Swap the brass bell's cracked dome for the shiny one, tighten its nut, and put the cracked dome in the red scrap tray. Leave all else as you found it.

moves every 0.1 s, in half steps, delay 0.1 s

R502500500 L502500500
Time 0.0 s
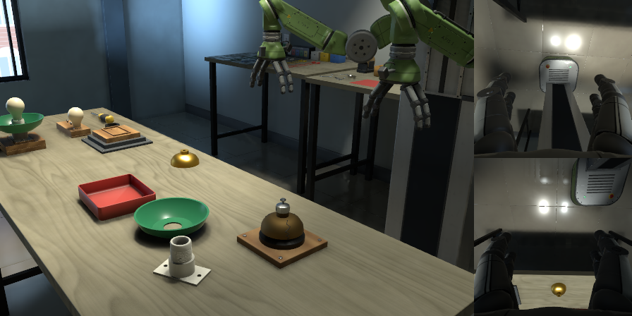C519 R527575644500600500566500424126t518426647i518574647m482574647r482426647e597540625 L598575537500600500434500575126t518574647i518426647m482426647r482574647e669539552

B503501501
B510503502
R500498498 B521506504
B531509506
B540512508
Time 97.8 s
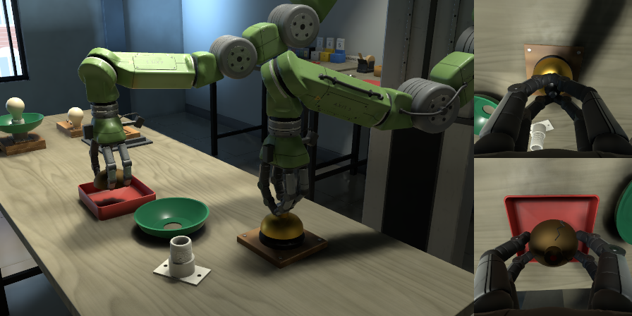C519 R425603507500600500558500419068t519459647i518543647m482542647r482458646e497536535 L521599458500600500548500412000t520501644i518495646m482498645r482504646e594553479

Ri501481498m501480497r501520497 L504498500500606500500
Ri501481498m501480497r501520497 L504498500500606500500
Ri501480498m501480497r501520497 L504498500500606500500
Ri501480498m501480497r501520497 L504498500500606500500
Ri501480497m501480497r501520497 L504498500500608500500
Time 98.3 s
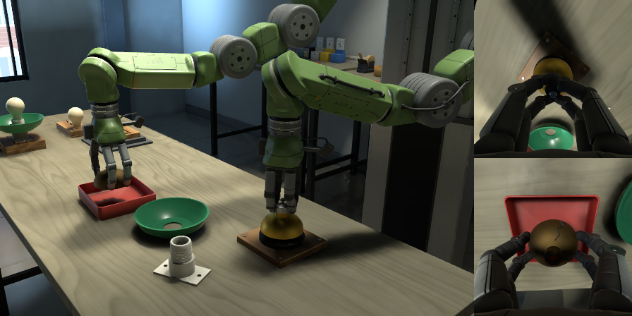C519 R425603507500600500558500419068t519459647i518543647m482542647r482458646e497536535 L521599459500600500463500407000t520501644i518495646m482498644r482505646e595550480

Ri501480497m501480497r501520497 L504498500500608500500t499489494i500523487m500519490r500477487
Ri501480497m501480497r501520497 L504498500500606500500t499491495i500521488m500516491r500479488
Ri501481498m501480497r501520497 L504498500500606500500t499492496i500520490m500514493r500480490
Ri501481498m501480497r501520497 L504498500500606500500i500520489r500479489
Ri501481498m501480497r501520497 L504498500500606500500
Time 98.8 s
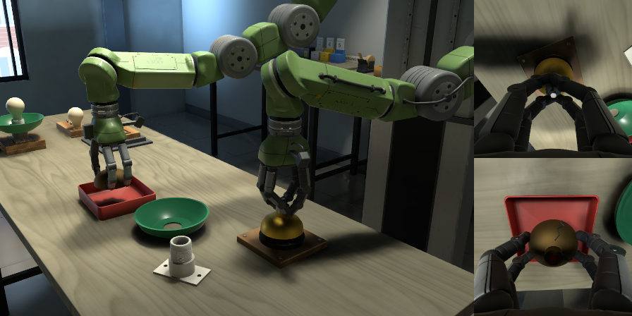C519 R425603507500600500558500419068t519459647i518543647m482542647r482458646e497536535 L522599459501600500402501480000t520501644i518493647m482499644r482507647e595547480

Ri501481498m501480497r501520497 L502498500502606500500t498491495i500525486m500516491r500475486
Ri501481498m501480497r501520497 L500498500502608500500t498490494i500528484m500519489r500472484
Ri501480498m501480497r501520497 L498498502500608502500t498488493i500532481m500521487r500471482
Ri501480498m501480497r501520497 L500498502500608502500t498490495i500528485m500517490r500474485
Ri501480497m501480497r501520497 L504498500500606500500t499493496i500524487m500514492r500477487
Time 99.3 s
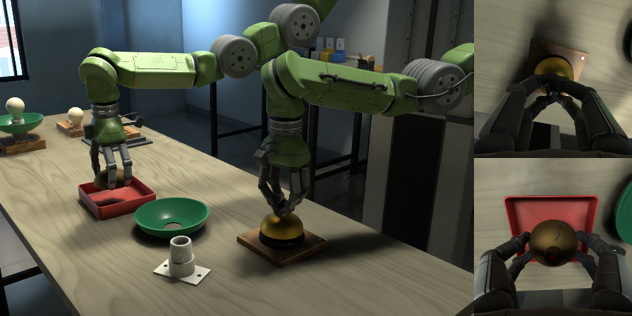C519 R425603507500600500558500419068t519459647i518543647m482542647r482458646e497536535 L522599458500600500428500570000t520499643i518492647m482500644r482507647e596543480

Ri501480497m501480497r501520497 L504498500500606500500t499493496i500527485m500517490r500474485
Ri501480497m501480497r501520497 L502498502502602500500t498491495i500531482m500519489r500470483
Ri501481498m501480497r501520497 L501500506502564500500i500533481m500520488r500468481
Ri501481498m501480497r501520497 L504500504500524500500t498491495r500469482
Ri501481498m501480497r501520497 Lt498492496i500529484m500516491r500473485
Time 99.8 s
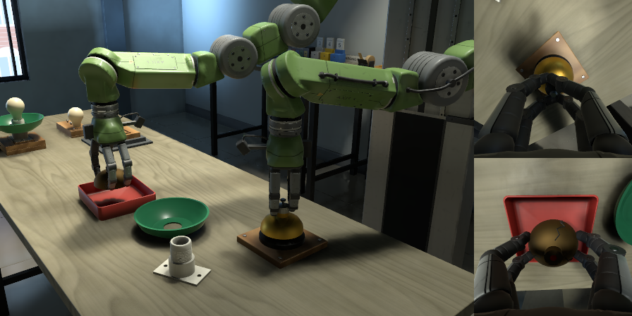C519 R425603507500600500558500419068t519459647i518543647m482542647r482458646e497536535 L522599458500600500505500600000t520497642i518490648m482501643r482508648e596540480

Ri501481498m501480497r501520497 Lt499491495i500532482m500519489r500470483
R504498500i501481498m501480497r501520497 Lt499490494i500532481m500519488r500469481
R507506505i501480498m501480497r501520497 L504500500500496500500t499497497i500524487m500511493r500478487
R511516509500502500500i501480497m501480497r501520497 L504500500500492500500t499511502i500506495m500494500r500495495
R511532509500504500500i501480497m501480497r501520497 L502498500500490500500t499520504i500493498m500482503r500508498
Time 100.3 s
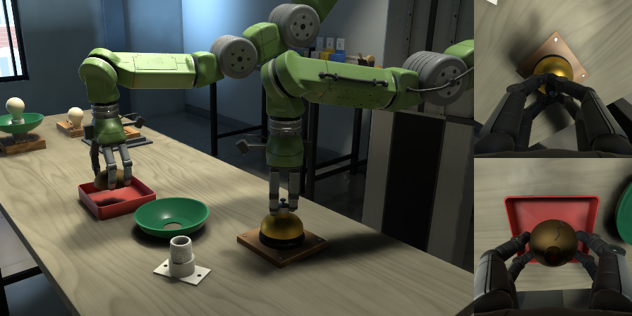C519 R425604508500600500558500419068t519459647i518543647m482542647r482458646e498537535 L522599458500600500505500600000t520498642i518491648m482500643r482508647e596540480

R509542507i501480497m501480497r501520497 L504498502500492500500t499520505i500489500m500481504r500511500
R507538505i501481498m501480497r501520497 L504496502500492502500t499516504i500488501m500484504
R504528502i501481498m501480497r501520497 L502496500500492502500t499507501i500494501m500491502
R502520500500502502500i501481498m501480497r501520497 L502498498500494500500t500501500i500498500m500497500
R502514500i502481498m501480497r501520497 Lr500501500
